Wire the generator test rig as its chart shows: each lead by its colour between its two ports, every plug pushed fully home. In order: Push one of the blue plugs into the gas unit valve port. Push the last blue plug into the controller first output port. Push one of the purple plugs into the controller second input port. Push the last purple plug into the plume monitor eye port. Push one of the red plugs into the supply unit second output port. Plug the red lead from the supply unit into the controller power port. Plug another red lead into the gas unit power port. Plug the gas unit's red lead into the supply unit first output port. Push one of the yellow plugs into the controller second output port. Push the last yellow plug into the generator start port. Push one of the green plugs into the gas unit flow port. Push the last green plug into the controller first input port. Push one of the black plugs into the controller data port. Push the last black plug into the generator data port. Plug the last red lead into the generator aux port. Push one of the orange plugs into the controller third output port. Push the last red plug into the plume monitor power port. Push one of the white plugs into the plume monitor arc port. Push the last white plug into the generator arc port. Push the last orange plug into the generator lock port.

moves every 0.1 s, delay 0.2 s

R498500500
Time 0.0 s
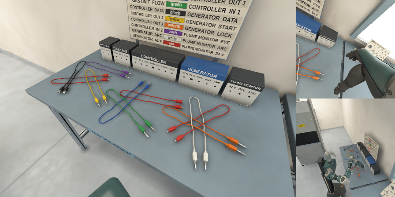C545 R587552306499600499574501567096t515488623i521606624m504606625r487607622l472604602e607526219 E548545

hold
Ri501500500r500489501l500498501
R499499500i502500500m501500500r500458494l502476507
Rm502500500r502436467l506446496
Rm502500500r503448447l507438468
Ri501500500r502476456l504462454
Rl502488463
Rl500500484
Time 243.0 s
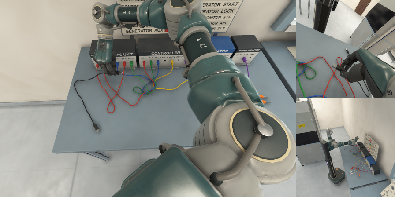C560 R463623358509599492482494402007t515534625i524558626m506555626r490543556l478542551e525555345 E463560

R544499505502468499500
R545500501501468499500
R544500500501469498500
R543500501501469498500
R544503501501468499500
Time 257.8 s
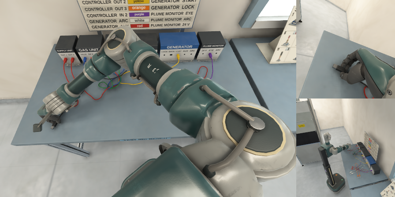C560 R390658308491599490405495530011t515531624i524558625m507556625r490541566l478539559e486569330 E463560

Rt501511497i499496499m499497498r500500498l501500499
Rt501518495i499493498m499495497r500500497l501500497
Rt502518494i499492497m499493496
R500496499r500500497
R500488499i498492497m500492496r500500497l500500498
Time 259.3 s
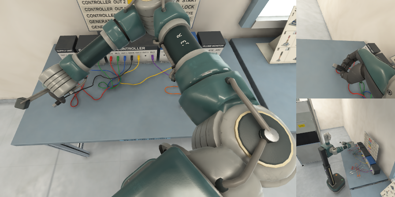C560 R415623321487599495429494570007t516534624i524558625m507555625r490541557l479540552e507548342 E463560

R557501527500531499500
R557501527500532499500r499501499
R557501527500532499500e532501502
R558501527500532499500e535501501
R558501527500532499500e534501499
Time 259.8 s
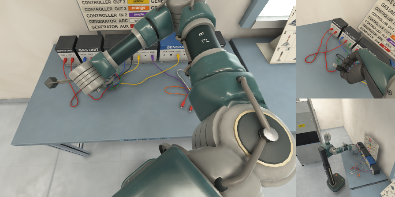C560 R445623336486599502479495598007t516534624i524558625m507555625r490542556l478541551e526549345 E463560

R557502527500531499500
R557501528500531499500
R557501528500532499500
R557501527500532499500
R557500527500532499500
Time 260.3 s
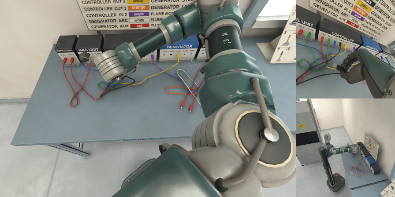C560 R476623352490599509536495593007t516534624i524558625m507555625r489543556l478542551e545550345 E463560

R557500527500532499500
R557500527500531499500
R556501527500531500500e528500488
R556501527500531500500e525500489
R554507526500530499500e519503491
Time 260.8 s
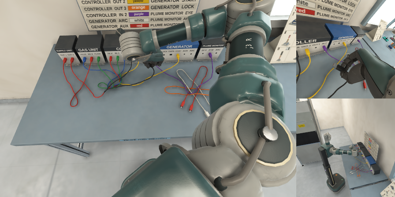C560 R507623367497599512582495557007t516534624i524558625m507555625r489543556l478542551e564552339 E463560

R550517525500528499500e512505494
R542528521501523499500
R530536514501517500500
R518534507500510500500
R507524502500504500500
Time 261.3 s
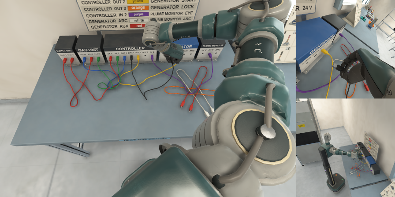C560 R533633381504599512599495511007t516534624i524558625m507555625r489543556l478542551e572554335 E463560

R501512500
R500504498
R500500498
hold
hold
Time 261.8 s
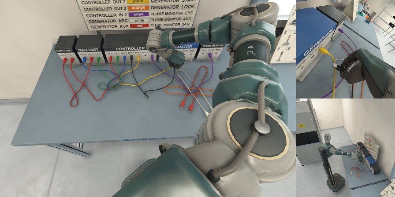C560 R536642382504599512600495505007t516534624i524558625m507555625r489543556l478542551e570557336 E463560

R499499504500501499500
R498499509
R497499518500501498500
R497499526500502497500
R497501529500502497500
R498503525
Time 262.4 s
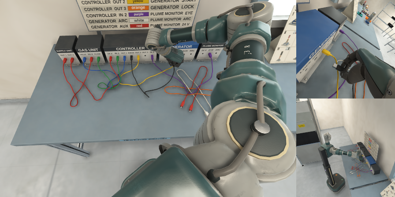C560 R536642387506599511600493503007t516534624i524558625m507555625r489543556l478542551e566558338 E463560

R499506516500500499500
R500508508
R500507503
R500504501
R499501501
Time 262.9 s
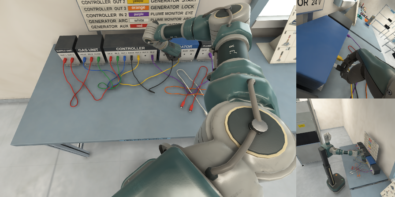C560 R535645398509599510600490502007t516534624i524558625m507555625r489543556l478542551e557561341 E463560

R500500503
R500499503
R499499502
R498499500
hold
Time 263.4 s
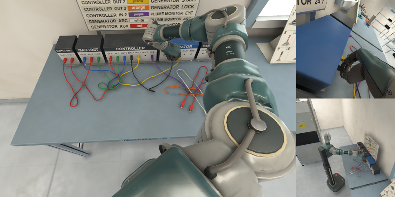C560 R535647400509599510600490502007t516534624i524558625m507555625r489543556l478542551e555562341 E463560

R499499500
R499499501t501515495m499493497
Rt501516495
hold
R500499500
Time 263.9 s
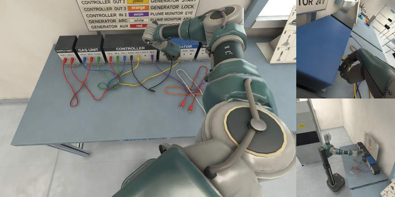C560 R535647401510599510600490501007t516534624i524558625m507555625r489543556l478542551e554562342 E463560

Rm499492496
R499499501t502518494i498490497
R498499504t502519494m499491496
R498499507t502519493
R498499508t502519493i498489496
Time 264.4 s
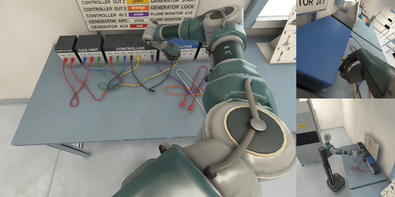C560 R535647401510599510600490501007t515534624i523558625m506555625r489543556l478542551e554562342 E463560

R497498510
R497498513
R497499512
R497498511
R497498509
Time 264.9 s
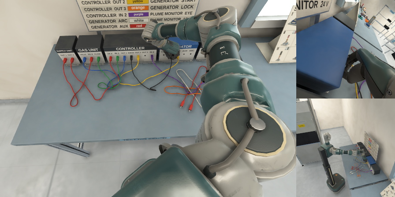C560 R534647405510599509599490501007t514535624i523558626m506555625r489543556l478542551e550563344 E463560

R498499504
R499499498
R499499497
hold
hold
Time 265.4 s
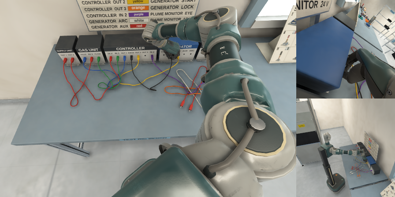C560 R535647404510599510600490501007t514535624i523558626m506555625r489543556l478542551e551563343 E463560

R498498499m499490495
R498497499t502513496i499493498m500495497r500500502l500499501
R498493497t501502499i500501499m500504499r500499504l501499503
R499488493t500494501i501507500m500510500r500499506l501498507
R500480487500502500500t500493500i500507499m500510500
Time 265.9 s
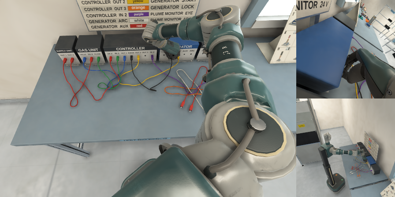C560 R535647403510599510600490502007t515535624i523559626m506556625r490542557l478541552e552562342 E463560

R502474481500506500500t500492501i500506500
R502478479500512501500t500496500i500502500m500503500r500500502l500500502
R502485480500519501500t500499500r500500502l500500502e501493500
R503493481500526500500e494499502
R503497481500532500500r500500502
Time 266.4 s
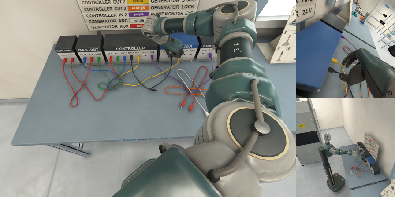C560 R535637396510599510599491489024t515527624i524566625m506566625r490541563l478539558e559558341 E463560

R504500479500534500500r500499501
R504500479500535501500
R505500479500535501500r500499501
R505499479500535500500
R504499479500534500500
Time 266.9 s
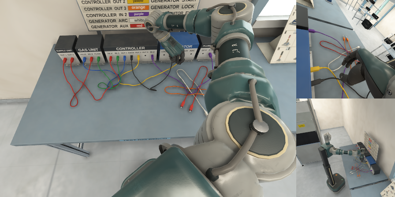C560 R537636385513599503575492435023t515528624i524566625m506566625r490541565l478539560e558559341 E463560

R504500479500534501500
R505500479500535501500
R505499480501535500500
R504499480501534500500
R504499479500534500500
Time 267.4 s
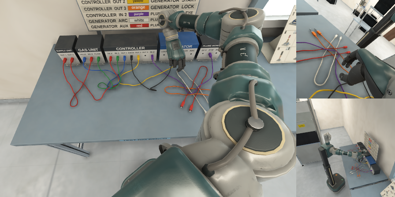C560 R540636374513599495520492402023t515528624i524566625m506566625r490540566l478539560e564561338 E463560

R505500479500535500500
R505500479501535501500
R505500479501534501500
R505499478500534500500
R504499479500535500500
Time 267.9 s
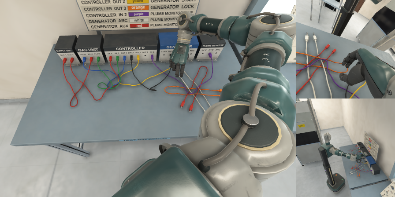C560 R542635364508599489457493410023t515528624i524566625m506566625r490540566l478539560e580560330 E463560

R504500479501535500500
R505500478501535500500
R505500478501534500500
R505500478501534500500e527485462
R505500478501535501500e524486460
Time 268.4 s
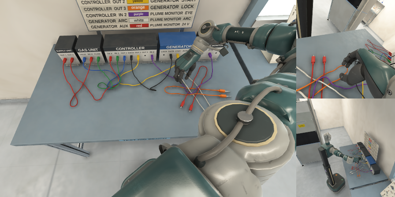C560 R544635353501599486411494454023t515528624i524566625m506566625r490540566l478539560e597553314 E463560

R505500478500535501500e521485459
R504501478500534500500e517484461
R504505480500532500500
R503511482500529500500
R502521486500523500500
